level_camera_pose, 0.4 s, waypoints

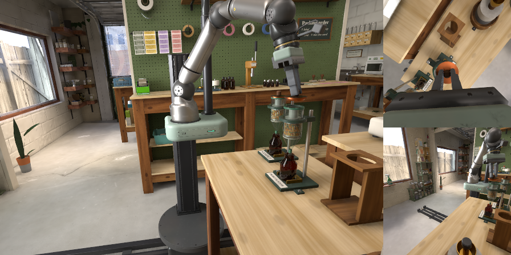R 301 84 632, 19 97 -17, -67 0 -75, 17. Base. Camera 394, -1 27 96, 100 5 0
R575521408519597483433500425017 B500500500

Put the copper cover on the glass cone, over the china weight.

R576523413519597483432500427000 B500501500
